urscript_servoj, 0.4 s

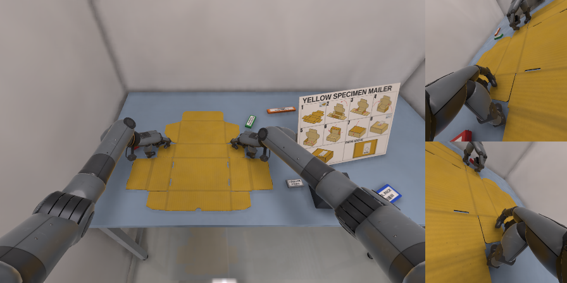R joints 37 26 -40 58 74 -37 -42, 667 -130 783, 10 11 -99, 64 75 15, 24, tips 17 19 107, 27 75 109, 6 44 75, -13 41 67. L joints 35 21 -10 47 67 -53 -65, 671 233 783, 11 -12 -99, -64 75 -16, 25, tips 17 -18 107, 26 -74 109, 6 -44 75, -13 -40 67. Torso joints 743. Base. Head 0 50. Camera 126 0 1493, 64 0 -77, 0 -100 0
servoj([0.6418, 0.4483, -0.7026, 1.0040, 1.2912, -0.6472, -0.7391]) # right
rq_move(190) # right
set_thumb([0.017, 0.019, 0.107]) # right
set_index([0.027, 0.075, 0.109]) # right
set_middle([0.006, 0.044, 0.075]) # right
set_ring([-0.013, 0.041, 0.067]) # right
servoj([0.6053, 0.3605, -0.1736, 0.8256, 1.1775, -0.9258, -1.1342]) # left
rq_move(189) # left
set_thumb([0.017, -0.018, 0.107]) # left
set_index([0.026, -0.074, 0.109]) # left
set_middle([0.006, -0.044, 0.075]) # left
set_ring([-0.013, -0.040, 0.067]) # left
set_torso([0.743])
set_base([0.000, 0.000, 0.0000])
set_head([0.0011, 0.8725])

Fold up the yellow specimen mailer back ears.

servoj([0.5660, 0.4948, -0.7169, 1.1514, 1.2132, -0.6421, -0.6431]) # right
rq_move(185) # right
set_thumb([0.017, 0.017, 0.109]) # right
servoj([0.5216, 0.3570, -0.1866, 0.9697, 1.1246, -0.9288, -1.0489]) # left
rq_move(187) # left
set_thumb([0.017, -0.017, 0.108]) # left
set_index([0.027, -0.074, 0.109]) # left
set_ring([-0.013, -0.040, 0.066]) # left
